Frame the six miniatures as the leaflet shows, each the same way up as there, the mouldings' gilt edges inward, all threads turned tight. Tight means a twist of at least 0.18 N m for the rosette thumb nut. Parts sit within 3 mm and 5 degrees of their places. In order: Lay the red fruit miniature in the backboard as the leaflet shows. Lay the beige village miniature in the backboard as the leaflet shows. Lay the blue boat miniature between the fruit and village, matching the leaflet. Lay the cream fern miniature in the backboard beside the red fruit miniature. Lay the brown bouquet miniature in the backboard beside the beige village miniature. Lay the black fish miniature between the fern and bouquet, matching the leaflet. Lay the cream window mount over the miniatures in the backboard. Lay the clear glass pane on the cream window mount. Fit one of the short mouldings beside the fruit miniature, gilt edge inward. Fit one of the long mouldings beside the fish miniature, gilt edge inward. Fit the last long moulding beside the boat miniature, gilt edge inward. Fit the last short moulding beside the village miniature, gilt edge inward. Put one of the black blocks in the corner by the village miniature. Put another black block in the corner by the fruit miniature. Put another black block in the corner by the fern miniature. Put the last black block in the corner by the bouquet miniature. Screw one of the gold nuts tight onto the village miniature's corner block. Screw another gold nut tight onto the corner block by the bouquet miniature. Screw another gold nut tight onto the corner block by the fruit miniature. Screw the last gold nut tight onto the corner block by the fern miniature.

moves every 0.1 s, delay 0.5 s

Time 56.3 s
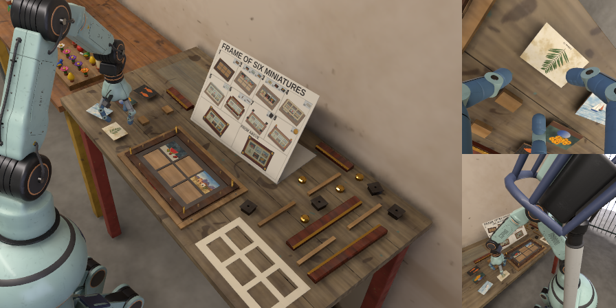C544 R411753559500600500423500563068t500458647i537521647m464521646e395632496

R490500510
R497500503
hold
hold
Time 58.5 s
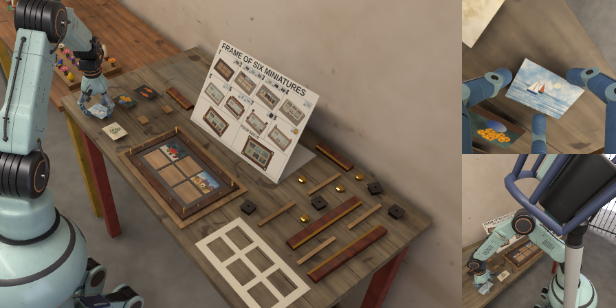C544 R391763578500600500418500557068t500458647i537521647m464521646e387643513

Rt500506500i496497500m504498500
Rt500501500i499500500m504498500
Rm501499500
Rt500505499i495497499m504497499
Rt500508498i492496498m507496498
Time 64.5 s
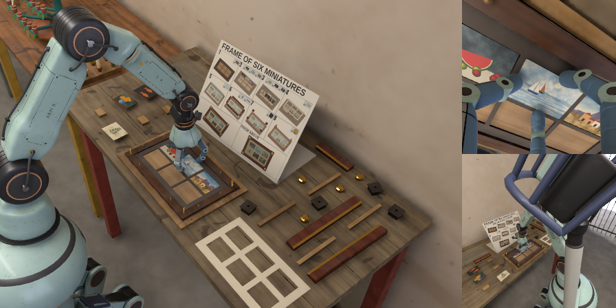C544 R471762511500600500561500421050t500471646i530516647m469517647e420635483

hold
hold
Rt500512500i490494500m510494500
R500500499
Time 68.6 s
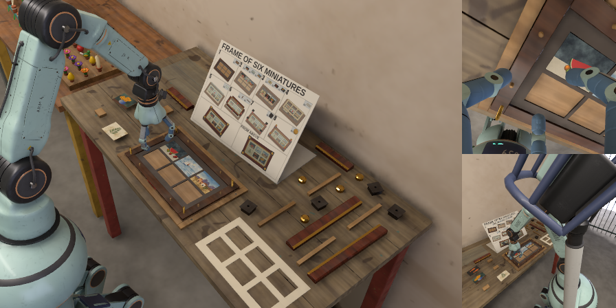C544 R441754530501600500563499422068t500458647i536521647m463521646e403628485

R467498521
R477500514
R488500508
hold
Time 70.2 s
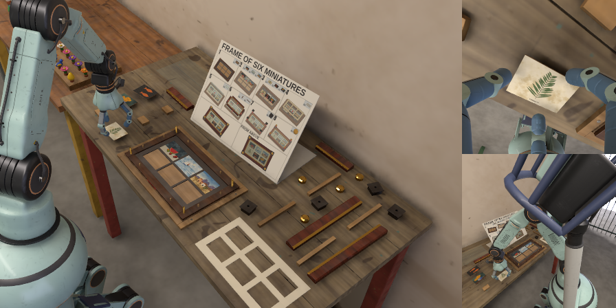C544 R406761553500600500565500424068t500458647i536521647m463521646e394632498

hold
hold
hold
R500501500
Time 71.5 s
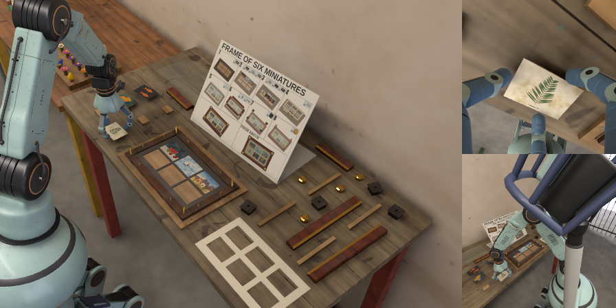C544 R406763553500600500565500424068t500458647i536521647m463521646e394633499

Rt500503499i496498499m504498499
Rt500507498i492496498m508496498
Rt500507498
R500500500
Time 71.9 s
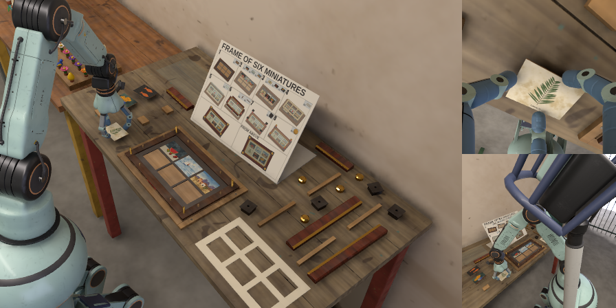C544 R406763553500600500565500424057t500465647i532519647m467518647e394633499

hold
hold
hold
hold
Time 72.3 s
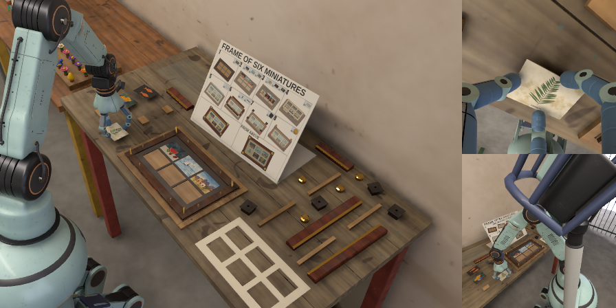C544 R406763553500600500565500424051t500470646i531517646m469517646e394633499

R500489500
R501477499
R507468493
R516465486500501500500
R529476476
R540492467499502500500
R545500462499502500500
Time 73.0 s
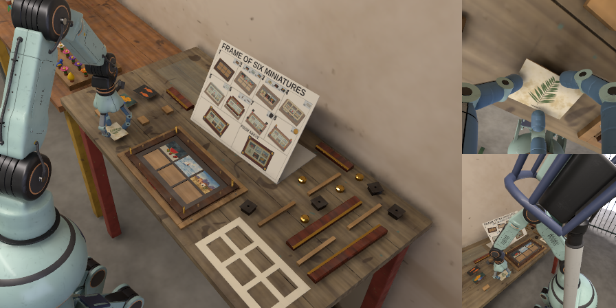C544 R406761553500600500565500424050t500471646i531517646m469517646e394632498

R545501461500502500500
R544500462
R543503463499501499500
R537512468499502499500
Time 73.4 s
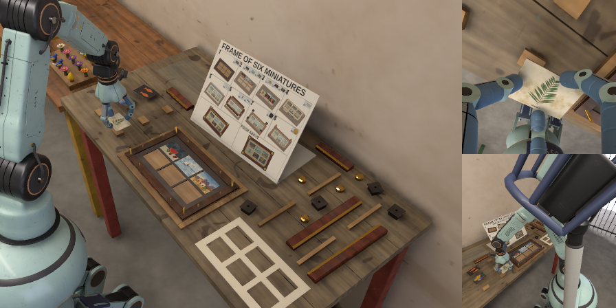C544 R413749547500600501565501424050t500471646i531517646m469517646e393626487

R529522475
R517526486
R507525495
R501515499
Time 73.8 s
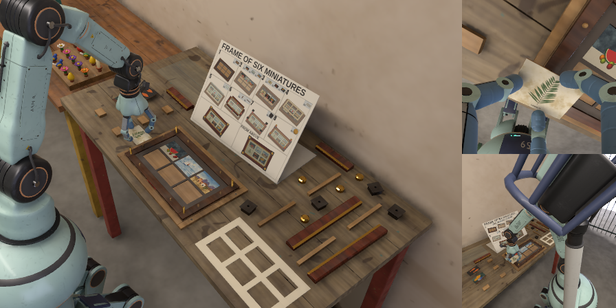C544 R432748530499600501563501422050t500471646i531517646m469517646e397624479

hold
hold
R500500500
R500501500
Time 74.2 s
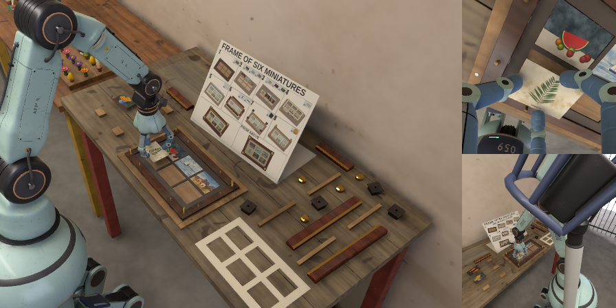C544 R444756519499600501561501421050t500471646i531517646m469517646e404627481

R500503501
R500505502
R500504502
R500503501
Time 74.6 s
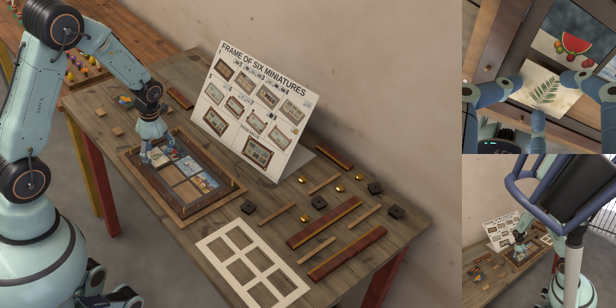C544 R444760518500600500561500421050t500471646i531517646m469517646e406628482

hold
R500501501
hold
hold
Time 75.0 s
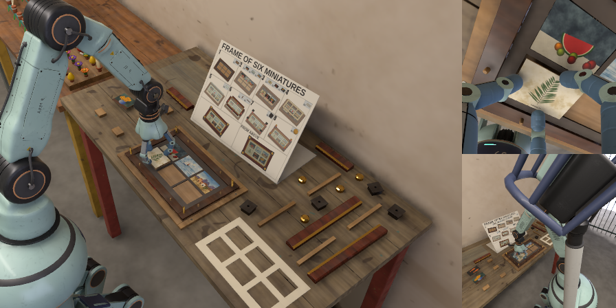C544 R444761519500600500561500421050t500471646i531517646m469517646e407629483

hold
Rt500501500i494498499m506498499
Rt500495500i499500499m502500499
Rt500489501i504503500m497503500
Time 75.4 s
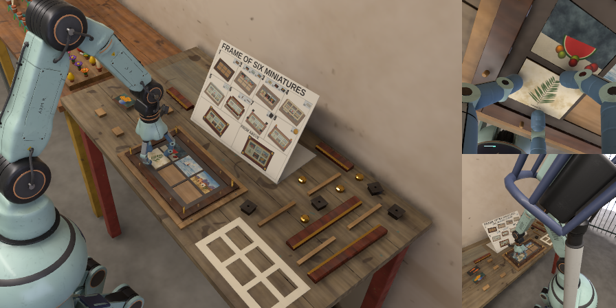C544 R444762519500600500561500421050t500471646i531517646m469517646e407629484

Rt500488501i506505500m495504500
Rm494504500
hold
Rm498501500
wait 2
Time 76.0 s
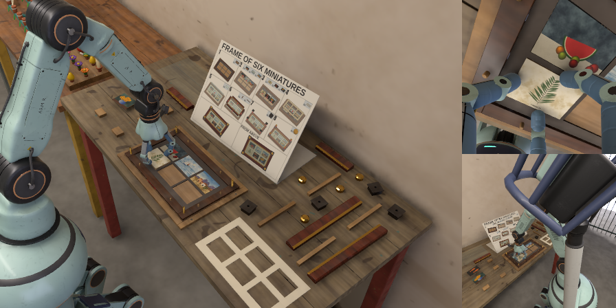C544 R444762519500600500561500421054t500466646i531517646m469517646e407629484

hold
Rt500512499i490494500m510495500
R500501499t500512499
Rt500507500i490494500m510495500
Rt500504500i496498500m504498500
Rt500501500m501499500
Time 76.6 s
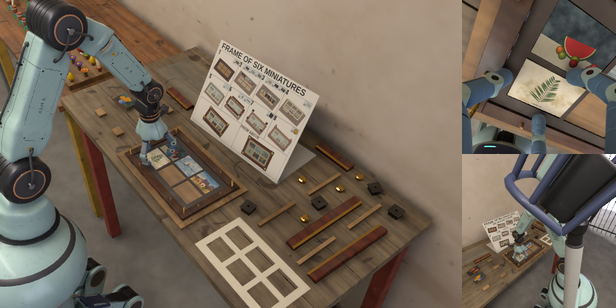C544 R444762519500600500561500421068t500459647i536521646m463521646e407629484

Rt500505499i495497499m504497499
Rt500505499m505497499
Rt500501500i498499500m502499500
Rt500498501i502501501m499501501
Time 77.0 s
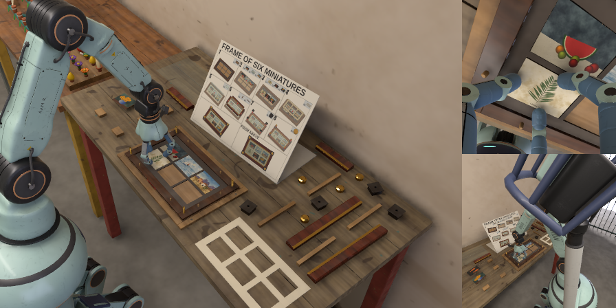C544 R444762519500600500561500421046t500469646i527515646m473516646e407629484

hold
R501500499
hold
R500500500
hold
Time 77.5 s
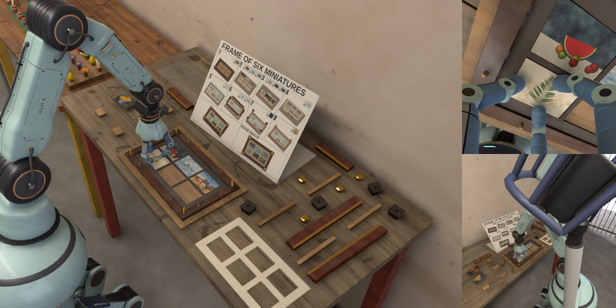C544 R444762519500600500561500421037t500473646i523513646m477513646e407629484

hold
R500500500500501500500
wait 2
R500500499500501500500
hold
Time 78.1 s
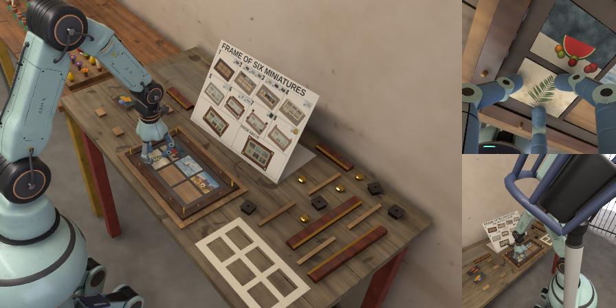C544 R445762519500600500561500421041t500471647i525514647m476514647e407629484

hold
hold
Rt500488500i510506500m490506500
Rt500487500i512507500m488507500
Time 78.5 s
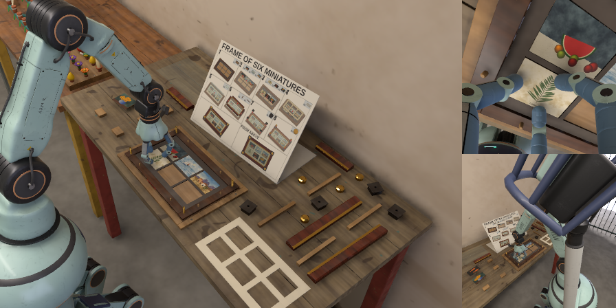C544 R445762519500600500561500420041t500471647i525514647m476514647e407629484

Ri511506500
Ri508505500
Ri505503499m498501500
hold
Ri501500500
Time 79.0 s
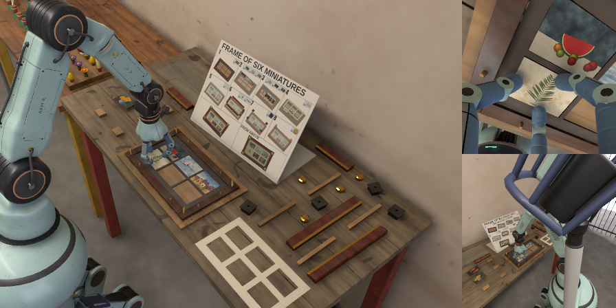C544 R445762519500600500560500420045t500469647i526515647m474515647e407629484

Ri498499500
hold
hold
R497488505
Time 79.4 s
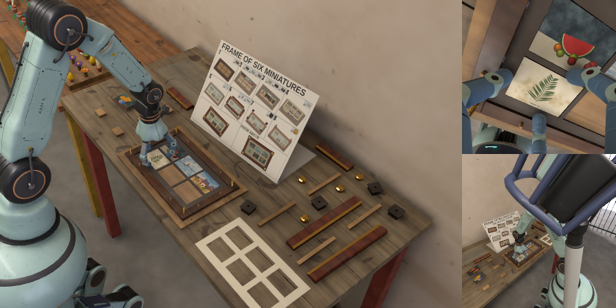C544 R445762519500600500560500420068t500459647i538522647m464521647e407629484

R493478513500499500500
R485482528
R478491543500498500500
R475497551500497500500
R473498553500497501500
R473499552500498501500
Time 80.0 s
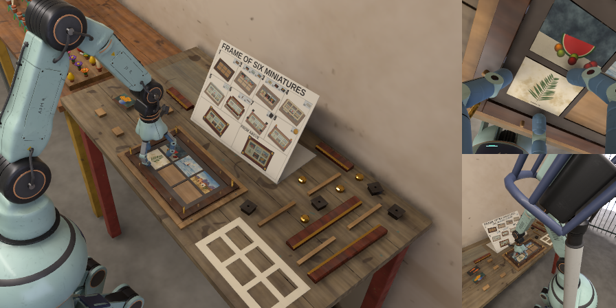C544 R444760520500600500560500420068t500458647i537521646m464521647e406628483

R473499552501498500500
R473498552501497500500
R473498552501497501500
R473498553501498501500
